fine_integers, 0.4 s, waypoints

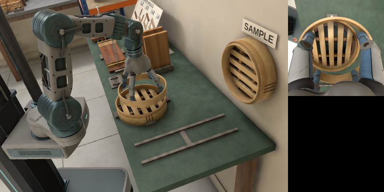R 431 167 109, 1 1 -100, 94 -34 1, 160, tips 0 -90 159, 90 0 159, 0 90 159, -90 0 159. Base. Camera 624 -701 720, -17 79 -59, 98 11 -15
43078,16739,10917,25713,18027,194,16040,0,-9017,15936,8992,0,15890,0,8969,15859,-8998,0,15881,0,0,0

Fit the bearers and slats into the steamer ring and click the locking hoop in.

41501,15944,9181,25794,17933,109,16040,0,-10833,14973,10901,0,14957,0,10970,14847,-10900,0,14873,82,1,-3
